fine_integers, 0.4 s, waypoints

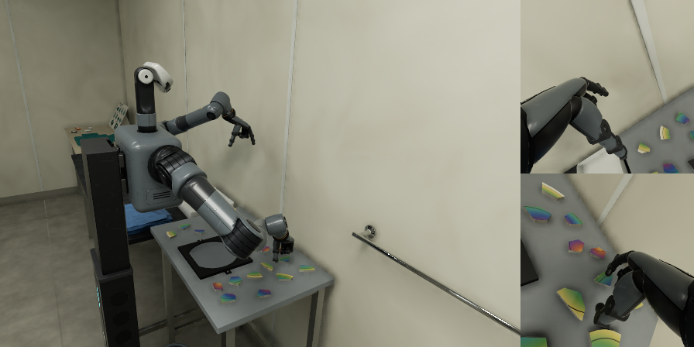R 506 -204 44, -5 -4 -100, 87 49 -6, 36, tips 17 10 116, 27 82 116, 6 44 75, -13 40 67. L 531 193 434, 0 0 -100, -100 0 0, 71, tips 17 13 122, 29 -105 124, 6 -44 75, -13 -40 67. Base. Camera -241 -1179 854, 51 79 -34, 85 -53 4
50573,-20363,4410,-15702,-26895,928,3634,1725,998,11604,2696,8168,11640,560,4397,7529,-1310,4020,6658,53057,19340,43443,22204,-22195,-6,7090,1692,1297,12185,2896,-10493,12351,560,-4392,7528,-1306,-3987,6703,0,0,0

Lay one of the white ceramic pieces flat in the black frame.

47698,-27654,3992,-12734,-28709,3,2861,1727,1512,10908,2665,7648,10868,560,4396,7518,-1291,4022,6648,53063,19380,43438,22213,-22198,-10,7108,1695,1267,12195,2906,-10499,12348,560,-4390,7516,-1296,-3988,6691,0,0,2
